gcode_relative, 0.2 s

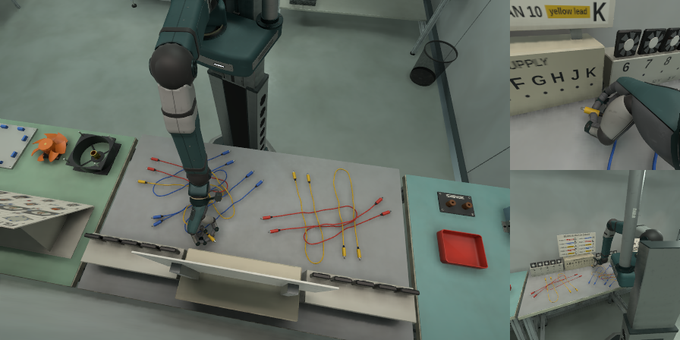R 595 298 23, 13 62 -77, 96 -28 -6, 1, tips 18 35 106, 19 56 108, 6 44 63. Base. Camera 683 533 943, -38 -22 -90, -48 88 -1

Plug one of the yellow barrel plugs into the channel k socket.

G91 G1 X-3.6 Y-2.5 Z13.3 A4.7 B7.8 C-7.3 S0.0
